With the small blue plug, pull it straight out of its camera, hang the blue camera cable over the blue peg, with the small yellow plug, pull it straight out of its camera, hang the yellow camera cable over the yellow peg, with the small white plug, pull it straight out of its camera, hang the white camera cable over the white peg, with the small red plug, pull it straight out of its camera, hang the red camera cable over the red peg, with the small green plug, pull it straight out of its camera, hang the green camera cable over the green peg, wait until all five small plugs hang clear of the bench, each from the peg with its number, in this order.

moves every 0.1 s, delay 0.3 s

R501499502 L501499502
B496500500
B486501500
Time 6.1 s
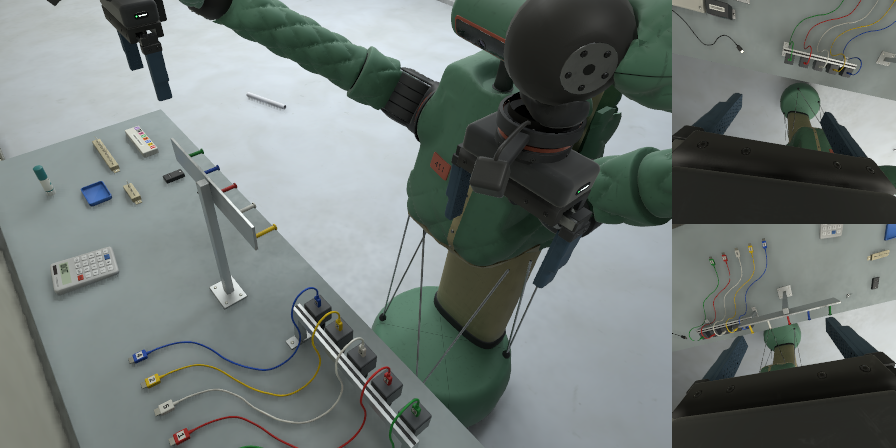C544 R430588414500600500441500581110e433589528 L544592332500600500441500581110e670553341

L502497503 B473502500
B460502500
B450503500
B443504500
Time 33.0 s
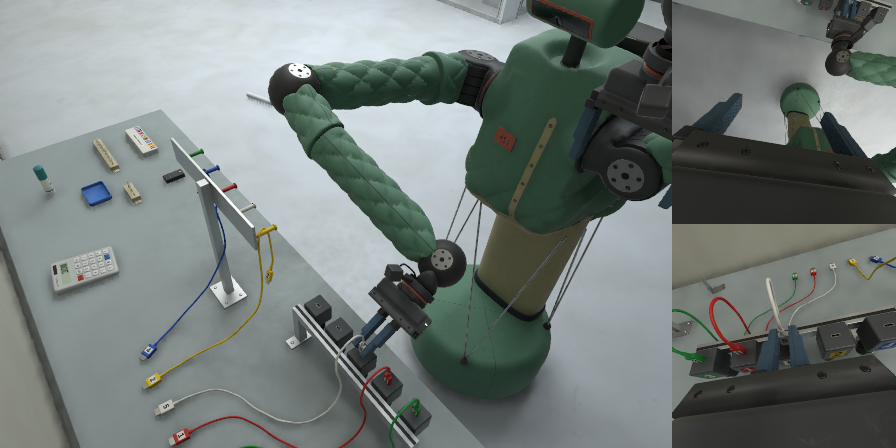C544 R513688359431550448440500580014e481625487 L591592361500600500441500581110e716553371

R500499501
hold
hold
hold
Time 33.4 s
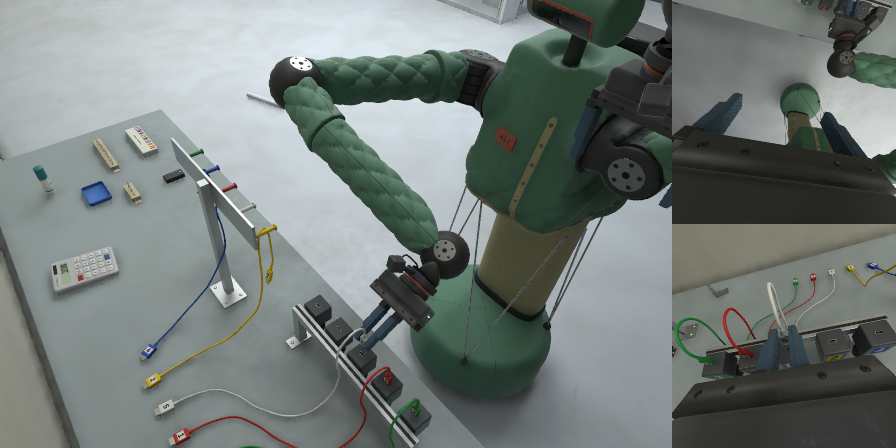C544 R513684359431550448440500580014e481624487 L591592361500600500441500581110e716553371

hold
hold
hold
R492496514
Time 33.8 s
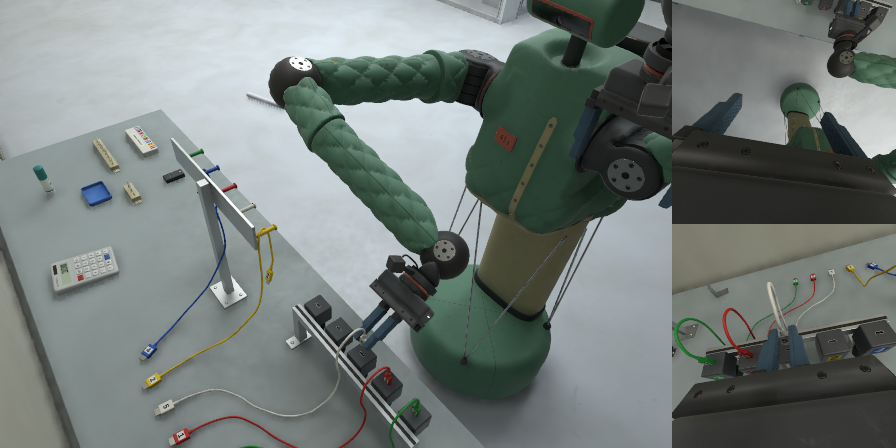C544 R513684359431550448440500580014e481624487 L591592361500600500441500581110e716553371

R483493527
R475490538
R472488542
R469488545
R470489544
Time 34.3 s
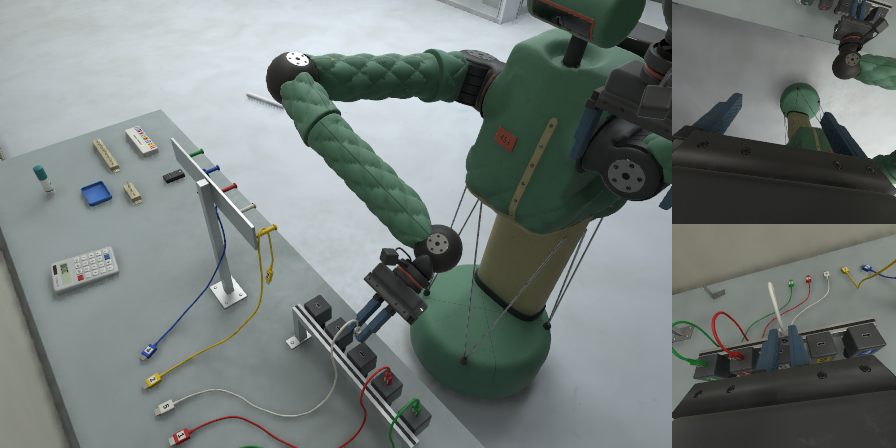C544 R508683366431550448439500580014e477622498 L590592361500600500441500581110e716553371

R470489543
R470488544
R469488545
R468488543499500500500
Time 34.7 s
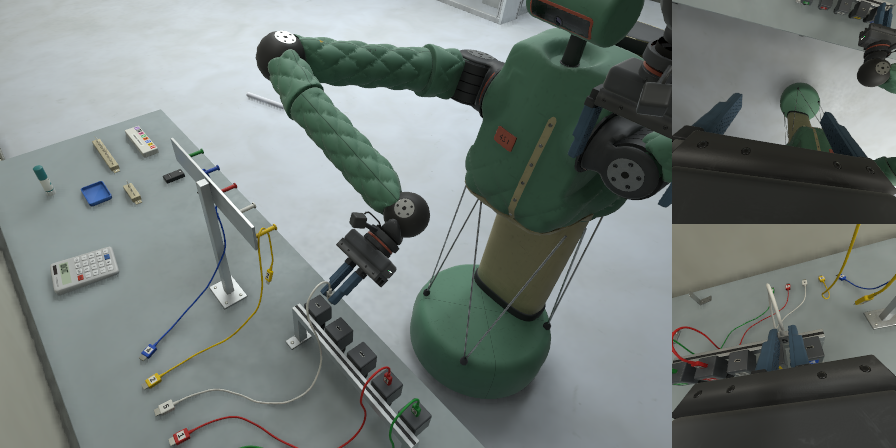C544 R495679385431550447439500579014e470619521 L591592361500600500441500581110e716553371

R466488540
R467487535500500500500
R469481530e502495541
R474473525
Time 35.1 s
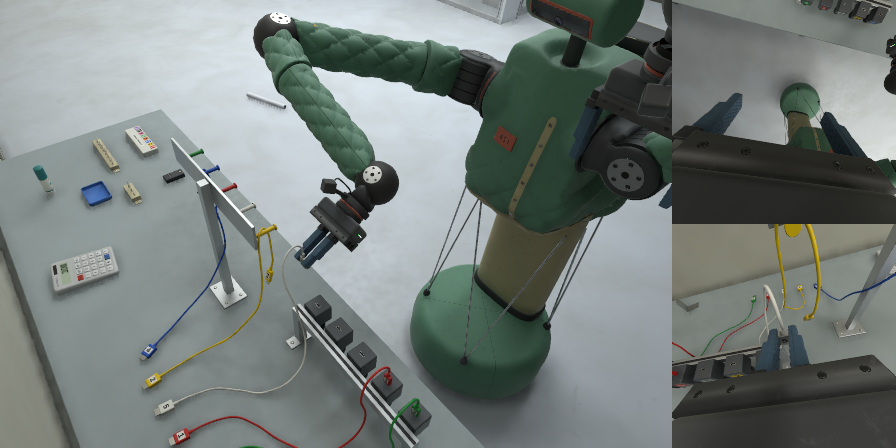C544 R481674403431549447439500579014e467619547 L591592361500600500441500581110e716553371

R485464515
R493458507
R496455505
R494458508e507483510
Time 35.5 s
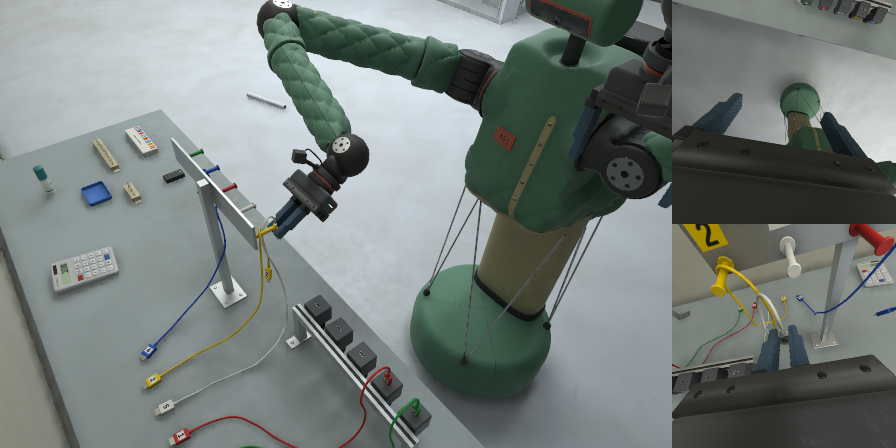C544 R469665415431550447439500579014e468616562 L590592361500600500441500581110e716553370

R488470516
R481482523
R478500519
R480514510
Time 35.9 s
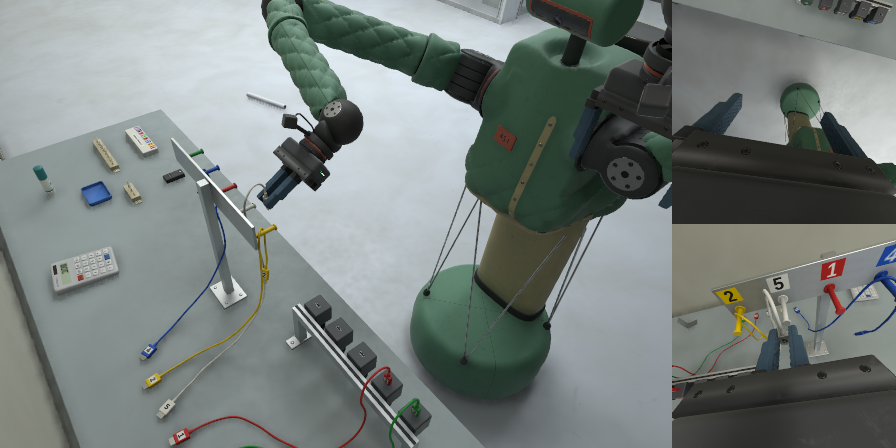C544 R466647417431550447439500579014e472609569 L591592361500600500441500581110e716553370

R484524500
R489529494
R494533493e493516489
R498536495e493517489
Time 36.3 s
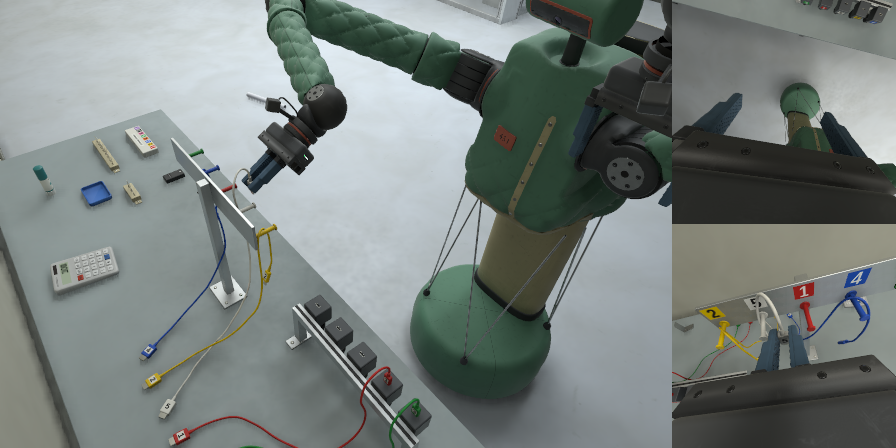C544 R457649423431550447439500579014e471614575 L590592362500600500441500581110e716553370

R500541496e493519486
R501545497
R501547498
R501545498
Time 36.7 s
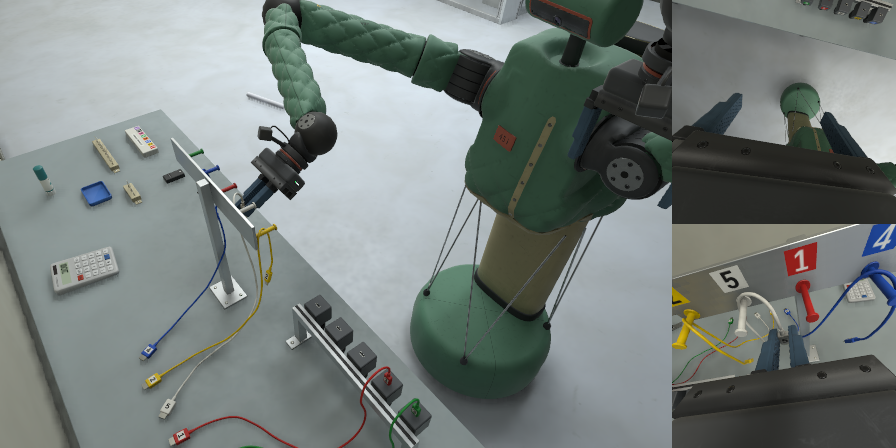C544 R454665420431550447439500580014e468621571 L590592361500600500441500581110e716553370

R501536498
R502524499
R502512501
R501503501e499502496
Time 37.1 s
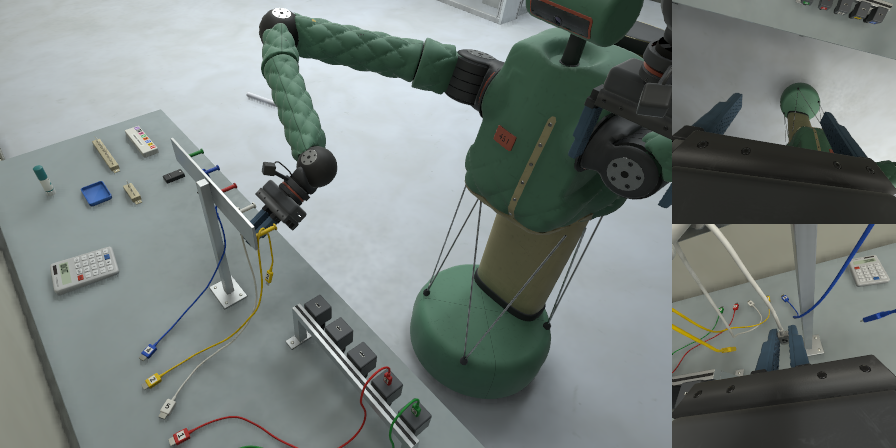C544 R455685418431550447439500580014e466631567 L590592361500600500441500581110e716553370

Re500497495
hold
hold
hold
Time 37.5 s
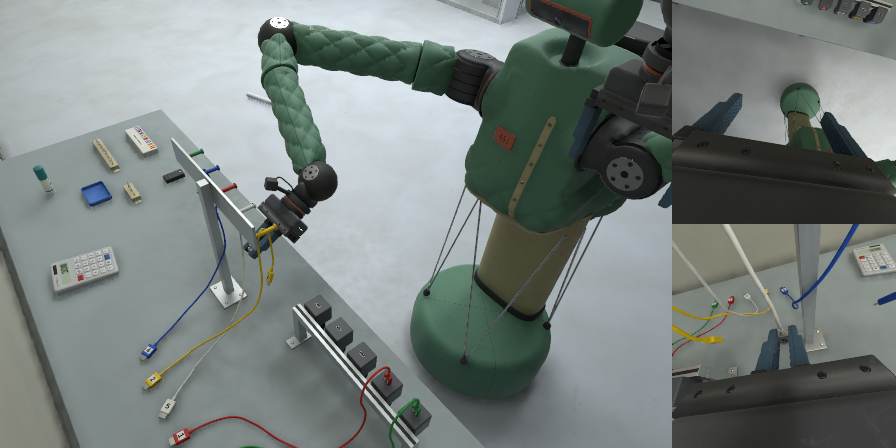C544 R455690418431549447439500579014e466632567 L591592361500600500441500581110e716553371

hold
hold
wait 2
R500499500500500500522
hold
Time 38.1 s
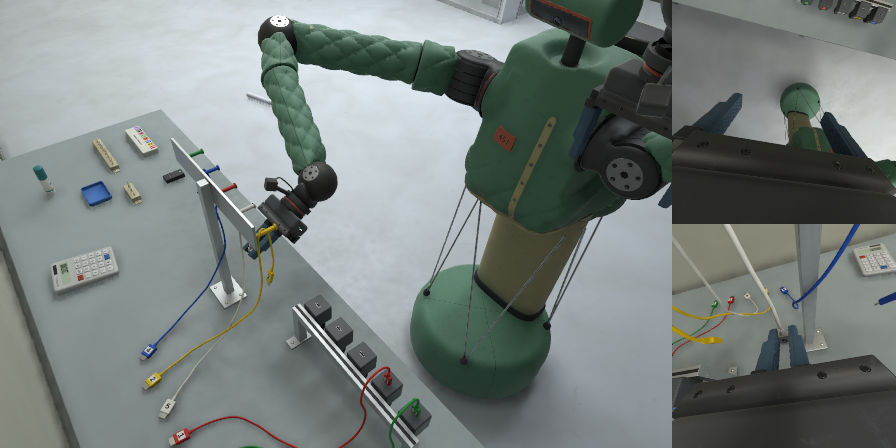C544 R455690418431550447439500579014e466631566 L590592361500600500441500581110e716553371

hold
hold
R506497506
R516495513
R528492520
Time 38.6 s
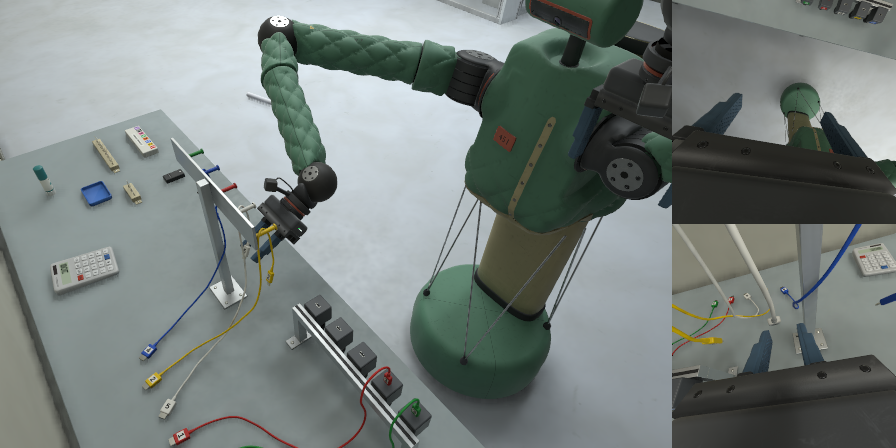C544 R455690418431550447439500579036e466631566 L590592361500600500441500581110e716553371

R539490524
R543492513
R545495492e496494471
R542497471e495493447
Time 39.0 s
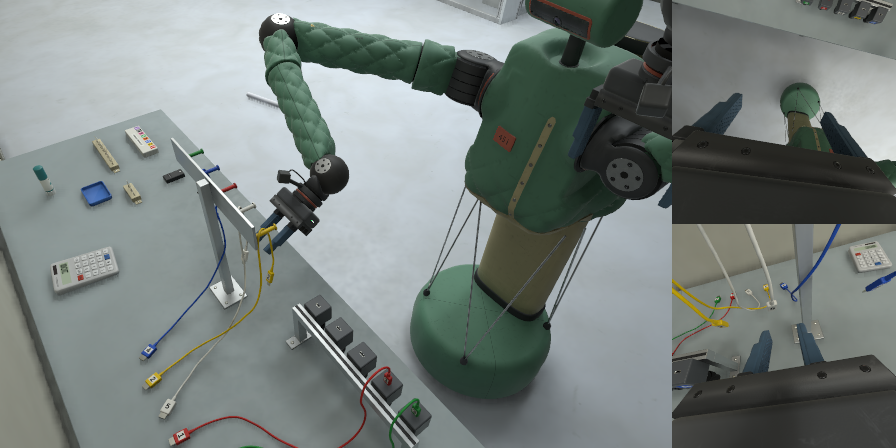C544 R466688425431550447439500579036e466631571 L591592361500600500441500581110e716554371

R537498460e496496438
R535499457e499497436
R534498457
R534497458
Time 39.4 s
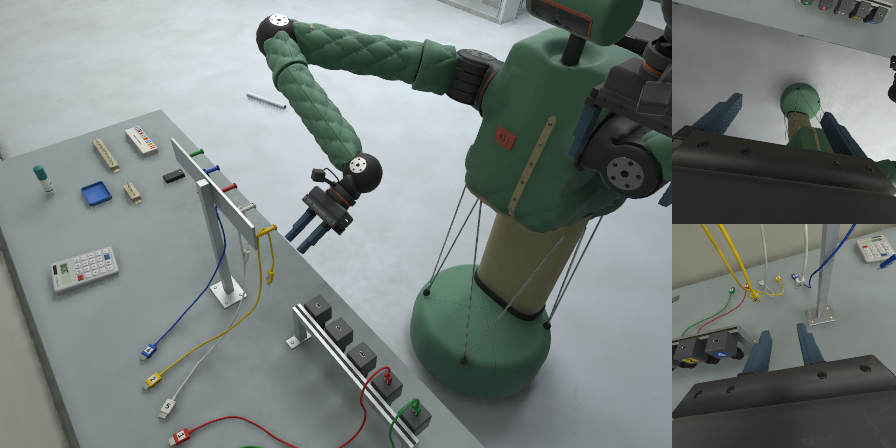C544 R483686416431550447439500579036e465628553 L590592361500600500441500581110e716553370

R534497457
R534498457
R533498458
R533498458
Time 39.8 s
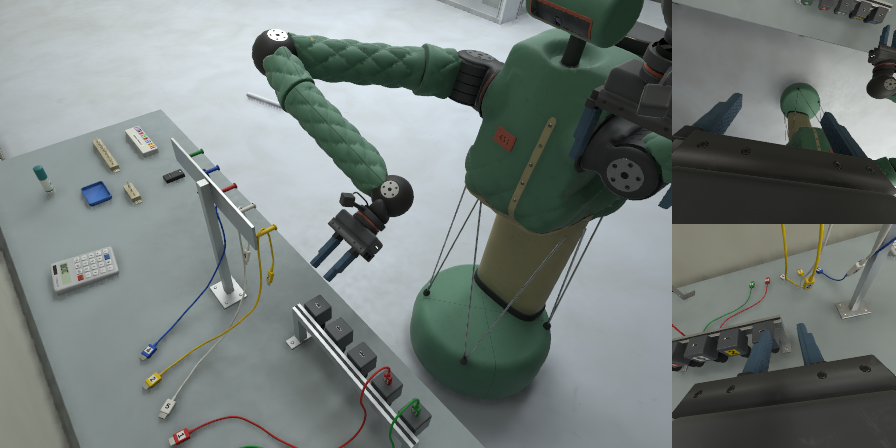C544 R498686397431550447439500580036e467627527 L591592361500600500441500581110e716553371

R533498458
R534498457
R534497457
R533498459
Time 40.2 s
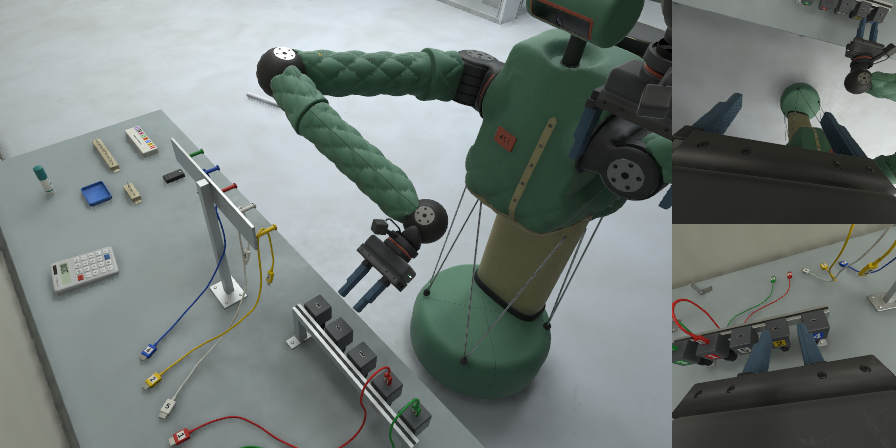C544 R512686378431550448440500580036e474628502 L591592361500600500441500581110e716553371

R532498460
R527498466
R520498475
R513498486
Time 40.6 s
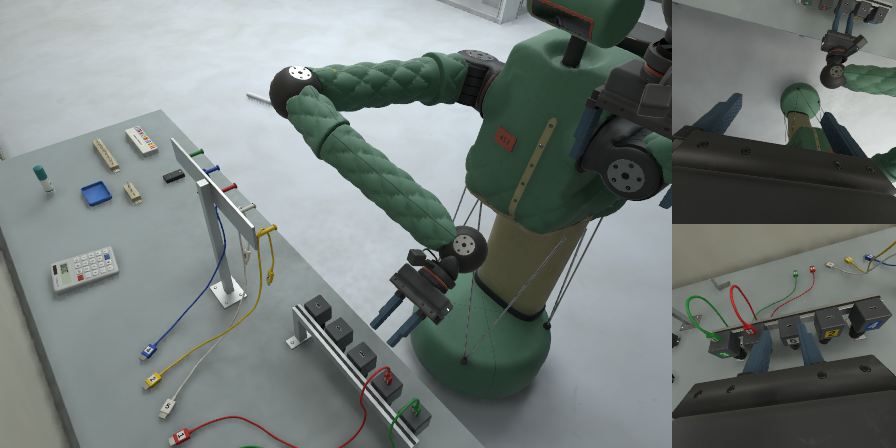C544 R526686359431550448440500580036e484629481 L591592361500600500441500581110e716553371

R505497495
R501497500
R500498502
hold
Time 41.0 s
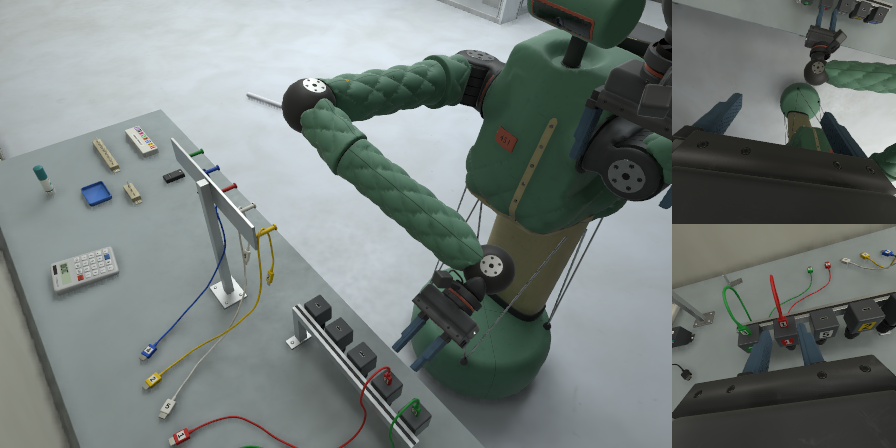C544 R532686351431550448439500580036e489629473 L591592361500600500441500581110e716553371

hold
R495502497
R489506493
R486509492
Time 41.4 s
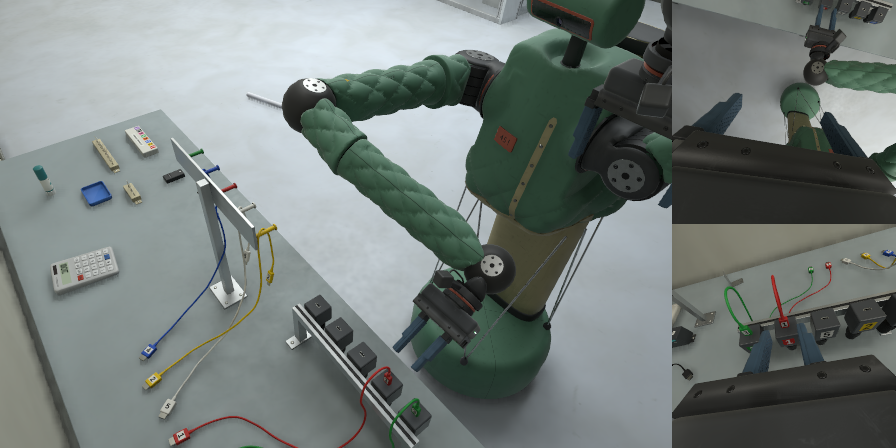C544 R532686351431550447439500579036e489629473 L591592361500600500441500581110e716553371

R486509491
R487508492
R490506493
R494503497
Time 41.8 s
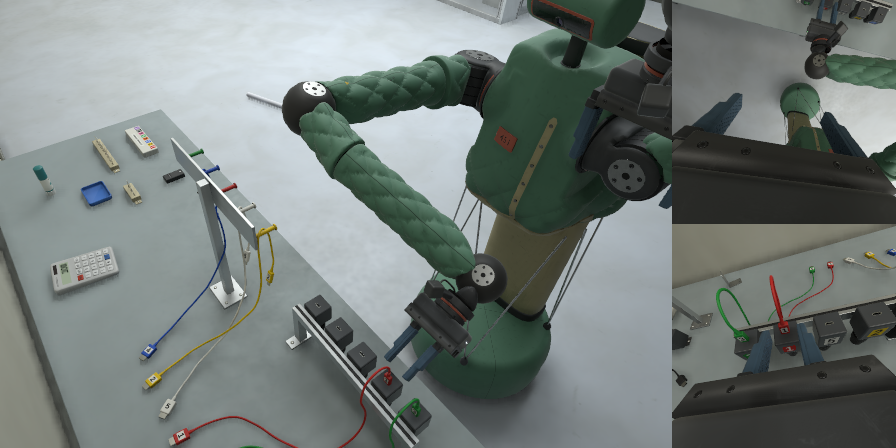C544 R527690347431550447439500580036e489631472 L590592361500600500441500581110e716553371

R498501499500500499500
hold
R499499501500500500500
R500499501500500500472
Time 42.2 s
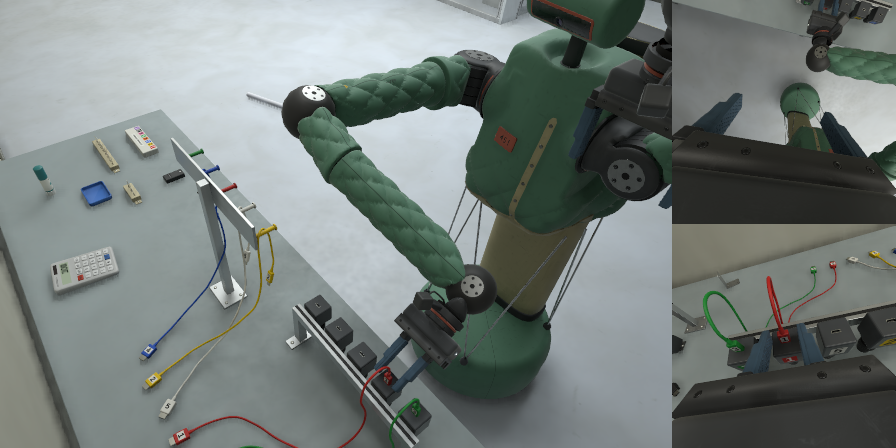C544 R524692345431550448439500580036e489633472 L591592361500600500441500581110e716553371

R500498501
hold
hold
hold
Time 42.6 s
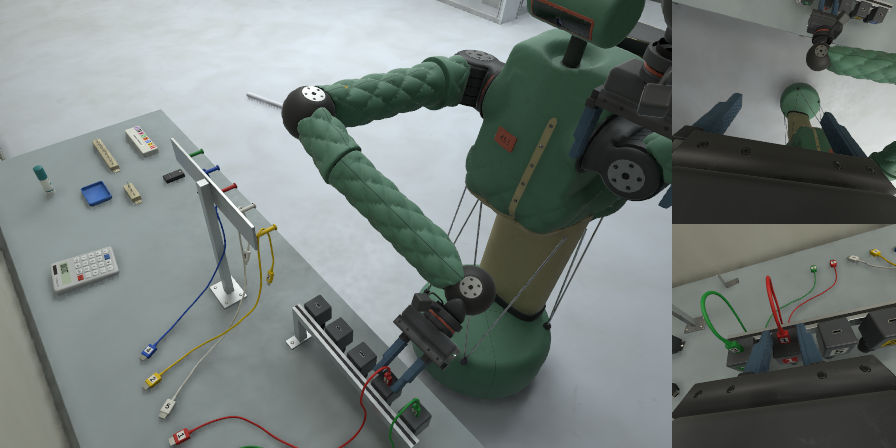C544 R524692345431551448439500580015e489633472 L591592361500600500441500581110e716553371

R500495502
R500493502
R500489502
R500485502
R500481502
R501483501
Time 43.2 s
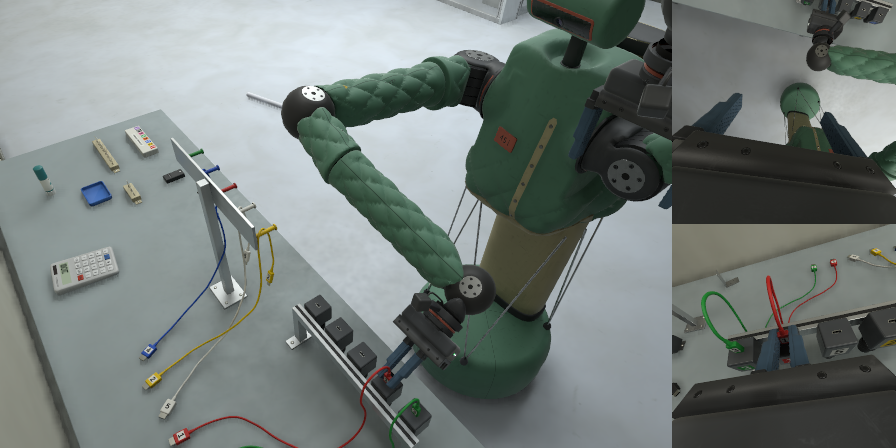C544 R524692345432551448439500580014e489632473 L590592361500600500441500581110e716553371

R501489501
hold
hold
R500498501
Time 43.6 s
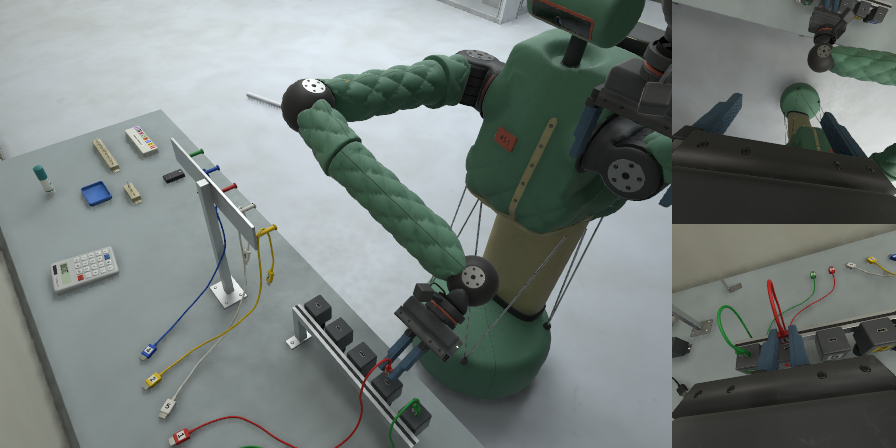C544 R524685345431550448439500580014e489628473 L591592361500600500441500581110e716553371

hold
hold
R492497514
R482495527
R474493538
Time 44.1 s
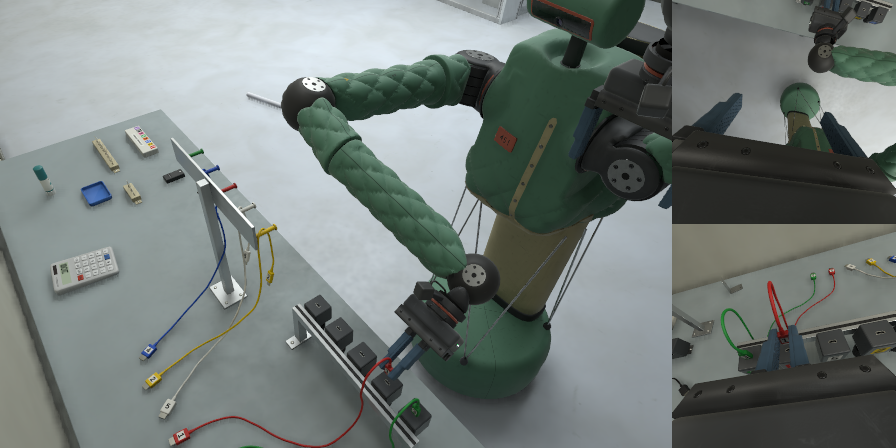C544 R524684345431551448439500580014e489628473 L591592361500600500441500581110e716553371

R471492543e477500541
R469492544
R468492545500500501500
R469492545
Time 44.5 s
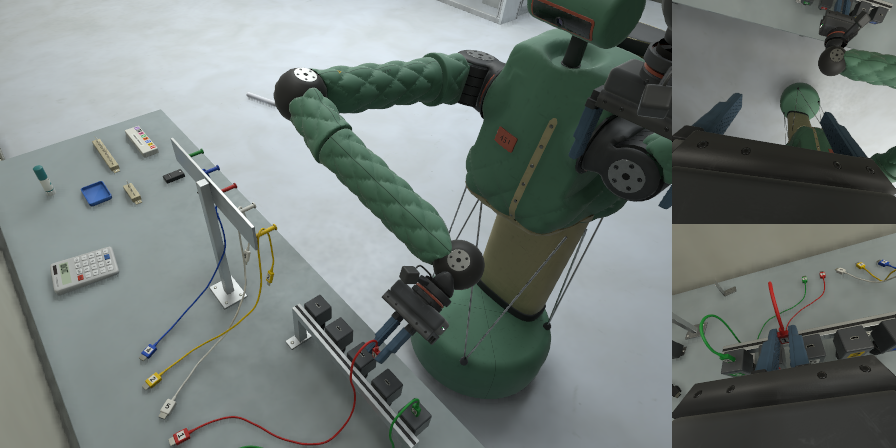C544 R515683356432550447439500579014e480626488 L590592361500600500441500581110e716553371

R469493545
R468493545
R468492545
R469492545
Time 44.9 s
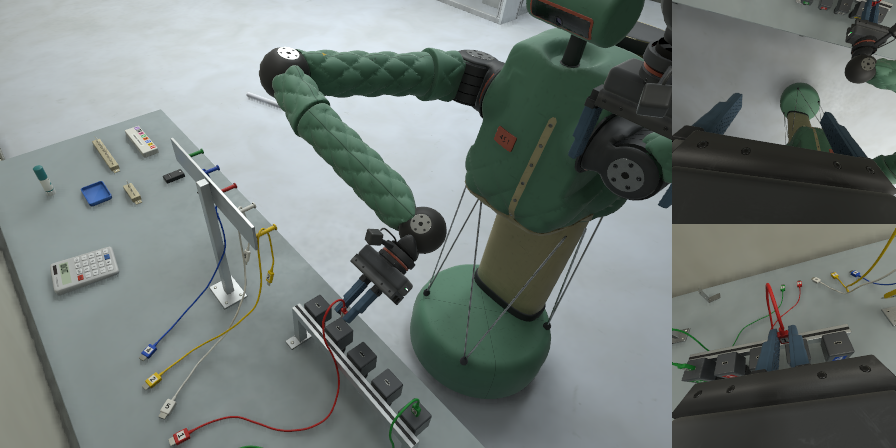C544 R502680375431550447439500579014e472624511 L591592361500600500441500581110e716553371

R468492546
R468492545
R468492545
R468492545
